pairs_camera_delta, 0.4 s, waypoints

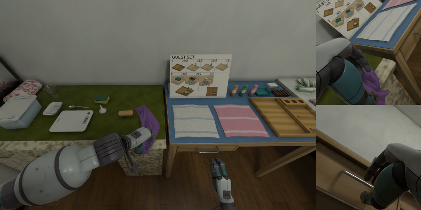R 311 335 702, -1 -53 85, 0 -85 -53, 26, tips 21 35 153, 30 81 154, 5 81 154. L -61 203 636, 8 59 81, -54 71 -46, 52, tips 21 -21 153, 30 -94 154, 6 -94 155. Base. Head 0 46. Camera 1394, 0 -70 -72

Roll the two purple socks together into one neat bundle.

R: position x=+0 y=+0 z=-1 grip=-1 thumb thumb_x=+0 thumb_y=+1 thumb_z=+0 index index_x=+1 index_y=+1 index_z=+0 middle middle_x=+0 middle_y=+2 middle_z=+0 | L: position x=-3 y=-10 z=-2 rotation rx=+3.8 ry=-9.4 rz=-12.9 grip=+1 thumb thumb_x=+0 thumb_y=+0 thumb_z=+0 index index_x=+0 index_y=+0 index_z=+0 middle middle_x=+0 middle_y=+0 middle_z=+0 | base forward=+0 left=+0 turn_left=+0.0
